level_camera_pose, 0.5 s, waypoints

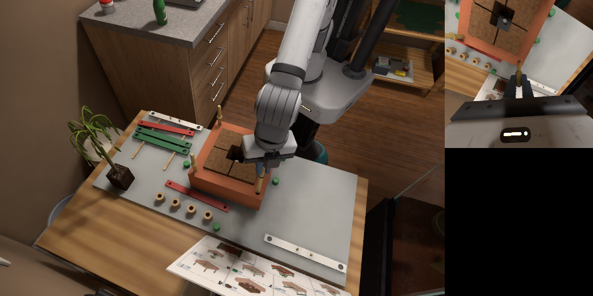R 94 558 326, 0 100 0, 99 0 14, 11. Camera 797, -1 82 57, 100 1 0
R524640332500600500599500514011

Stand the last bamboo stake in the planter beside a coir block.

R524646331500600500599500514000
